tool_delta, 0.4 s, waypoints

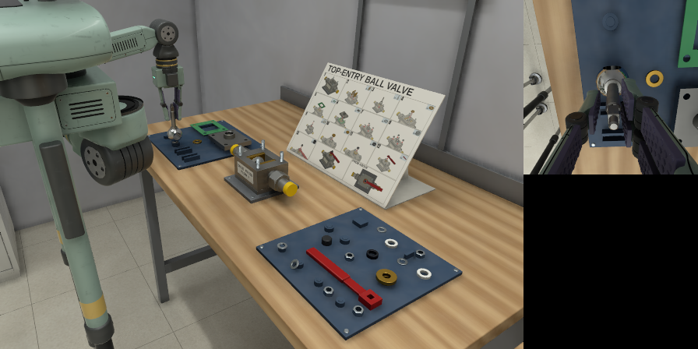R -284 423 1243, -1 100 0, 87 0 48, 22. Base. Camera 534, 0 46 89, 100 0 0

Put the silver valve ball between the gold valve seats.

R500500500500500500487 B500500500
